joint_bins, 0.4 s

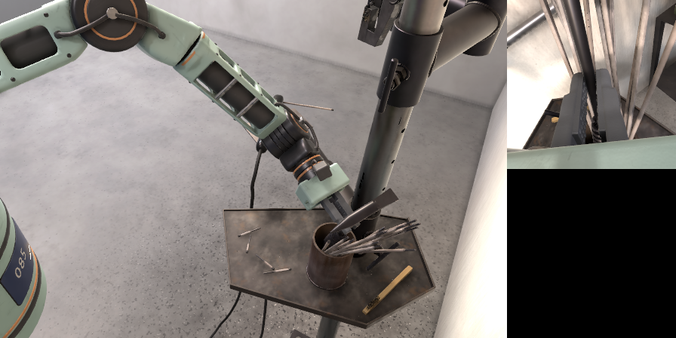R joints -18 72 -24 71 -66 50 -38, 763 -150 216, 31 -88 -36, -95 -28 -14, 9. Torso joints 383. Camera 458 -538 818, 20 69 -70, 96 -27 1

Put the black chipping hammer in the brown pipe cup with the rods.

128 131 128 126 128 128 129 0 128
